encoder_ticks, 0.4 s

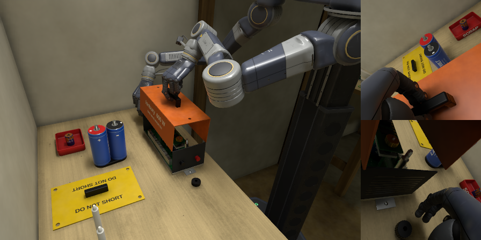R joints 50 46 -60 57 74 -71 -73, 548 -279 56, 1 -1 -100, 46 89 0, 44, tips 15 18 124, 23 76 125, 6 76 125, -10 40 66, -22 39 59. L joints -7 70 -79 87 33 -113 106, 455 -65 229, 0 0 -100, -90 -44 0, 6, tips 15 -35 125, 24 -55 126, 7 -56 125, -10 -42 57, -21 -41 52. Torso joints 688. Base. Camera 566 731 611, -15 -84 -51, -99 16 3
2612,2575,1363,2694,2889,1238,1219,44,15,18,124,23,76,125,6,76,125,-10,40,66,-22,39,59,1968,2844,1151,3034,2423,765,3251,6,15,-35,125,24,-55,126,7,-56,125,-10,-42,57,-21,-41,52,688,0,0,2048

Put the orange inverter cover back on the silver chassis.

2613,2574,1363,2695,2888,1238,1219,44,15,17,124,23,77,125,6,76,125,-10,40,65,-21,39,59,1969,2834,1145,3030,2414,774,3253,0,17,-44,123,23,-48,123,6,-53,124,-10,-42,57,-21,-41,52,688,0,0,2048
